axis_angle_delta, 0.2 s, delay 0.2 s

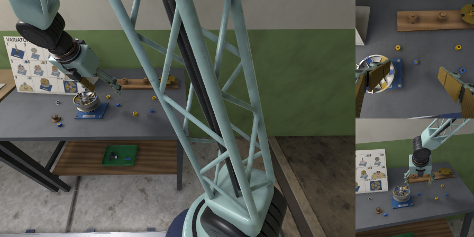R 736 82 143, 27 -29 -92, -73 -68 0, 126. Base. Camera 44 163 607, 55 -40 -74, -59 -81 0

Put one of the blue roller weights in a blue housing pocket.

position: -0.1 -0.8 -2.5; rotation: 0.54 0.63 0.56 2.5
base: 0.0 0.0 0.0
